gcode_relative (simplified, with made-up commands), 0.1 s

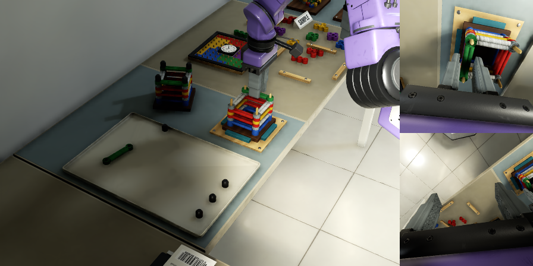R 359 8 1042, 0 0 -100, 0 100 0, 94. L 467 222 879, 0 0 -100, -48 87 0, 24. Base. Camera -454 886 1622, 69 -37 -62, -48 -88 0

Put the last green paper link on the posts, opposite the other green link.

T2 G91 G1 X0.4 Y5.7 Z7.9 A0.0 B0.0 C1.2 S24.4
